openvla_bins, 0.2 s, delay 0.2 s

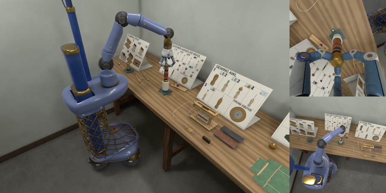R 169 -235 1341, 2 80 60, -89 -26 37, 26, tips 0 -22 132, 17 10 132, -19 10 132. Base. Camera 1659, -3 -80 -60

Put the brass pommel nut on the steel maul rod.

128 128 128 128 128 128 21 128 128 128 128 128 128 128 128 128 128 128 128
